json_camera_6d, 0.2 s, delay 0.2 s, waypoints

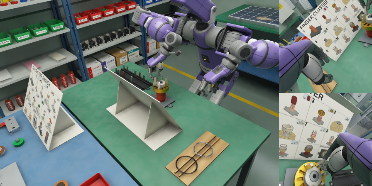R 86 -89 1184, 6 81 58, -98 15 -11, 2, tips 15 35 124, 16 59 125, 6 45 64, -10 42 56. L 324 -5 987, 7 81 58, 96 -20 17, 33, tips 15 -22 124, 24 -71 125, 6 -71 125, -10 -40 66. Base. Camera 794, -7 -81 -58
{"right": {"position": [0.086, -0.089, 1.184], "rotation": [0.179, 0.562, -0.807, -0.982, 0.151, -0.112], "gripper": 0.002, "thumb": [0.015, 0.035, 0.124], "index": [0.016, 0.059, 0.125], "middle": [0.006, 0.045, 0.064], "ring": [-0.010, 0.042, 0.056]}, "left": {"position": [0.324, -0.005, 0.987], "rotation": [-0.257, -0.545, 0.798, 0.964, -0.201, 0.173], "gripper": 0.033, "thumb": [0.015, -0.022, 0.124], "index": [0.024, -0.071, 0.125], "middle": [0.006, -0.071, 0.125], "ring": [-0.010, -0.040, 0.066]}, "base": [0.000, 0.000, 0.000]}

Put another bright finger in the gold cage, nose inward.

{"right": {"position": [0.087, -0.088, 1.185], "rotation": [0.156, 0.556, -0.816, -0.986, 0.134, -0.097], "gripper": 0.000, "thumb": [0.016, 0.046, 0.120], "index": [0.017, 0.049, 0.122], "middle": [0.006, 0.045, 0.063], "ring": [-0.010, 0.041, 0.057]}, "left": {"position": [0.324, -0.004, 0.987], "rotation": [-0.257, -0.545, 0.798, 0.964, -0.201, 0.173], "gripper": 0.034, "thumb": [0.015, -0.022, 0.124], "index": [0.024, -0.071, 0.125], "middle": [0.006, -0.072, 0.125], "ring": [-0.010, -0.040, 0.066]}, "base": [0.000, 0.000, 0.000]}
